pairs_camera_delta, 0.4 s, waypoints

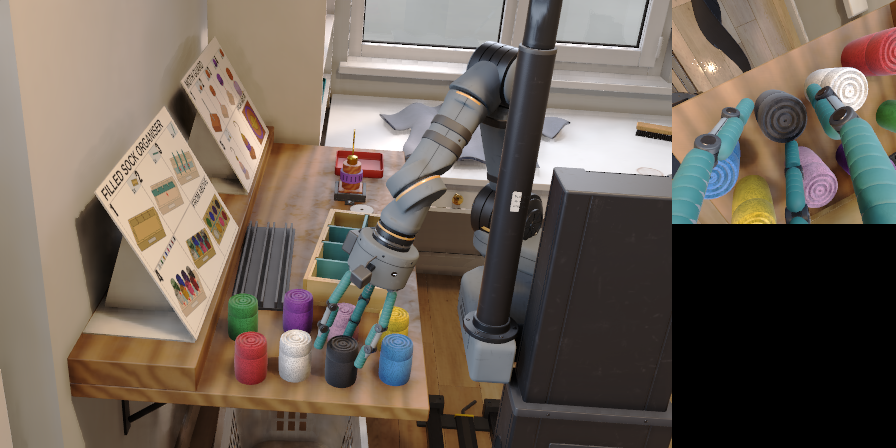R 12 200 1325, -37 87 33, -88 -22 -41, 67. Base. Camera 839, 6 -89 -45

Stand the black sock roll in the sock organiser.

position x=+0 y=+0 z=+0 rotation rx=+0.3 ry=+0.2 rz=+0.4 grip=-19 | base forward=-1 left=+0 turn_left=+0.0
